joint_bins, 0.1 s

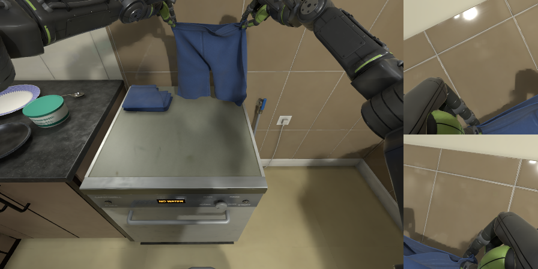R joints 94 25 -71 43 106 -30 -3, 780 -140 358, 46 58 -68, 79 8 60, 0, tips 14 38 123, 17 52 124, 7 45 63, -10 43 56, -22 42 51. L joints 116 17 -121 53 81 -17 56, 782 92 362, 57 -29 -77, -79 7 -61, 0, tips 15 -38 125, 17 -50 125, 6 -45 63, -10 -43 56, -22 -42 51. Torso joints 409. Base. Head 0 46. Camera 106 -2 529, 69 0 -72, 0 -100 0

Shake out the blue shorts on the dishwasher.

126 133 124 138 122 133 138 0 128 128 128 128 128 128 128 128 128 128 128 128 128 128 128 127 132 129 136 112 127 143 0 128 128 128 128 128 128 128 128 128 128 128 128 128 128 128 128 128 128 128 128 128
